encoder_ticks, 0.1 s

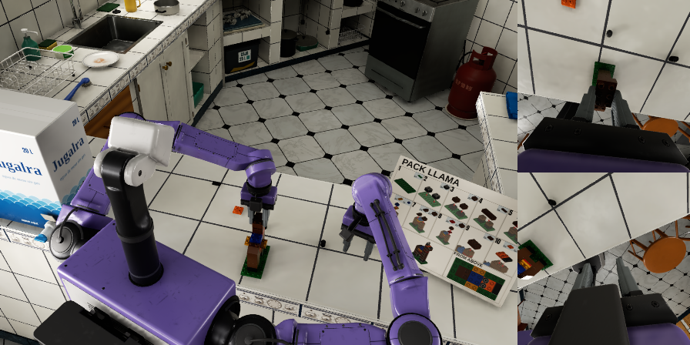R joints 116 69 82 107 -30 -128 86, 459 -320 211, 0 0 -100, 0 -100 0, 45. L joints 129 8 58 90 107 82 57, 469 -20 152, 1 -1 -100, 29 -96 1, 30. Torso joints 782. Base. Camera -303 -459 1084, 66 38 -65, 51 -86 2
3369,2828,2978,3271,1708,586,3023,45,3514,2136,2711,3076,3271,2984,2697,30,782,0,0,2048

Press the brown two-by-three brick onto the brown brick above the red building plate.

3368,2826,2977,3268,1708,586,3022,45,3509,2135,2707,3073,3270,2985,2692,20,782,0,0,2048
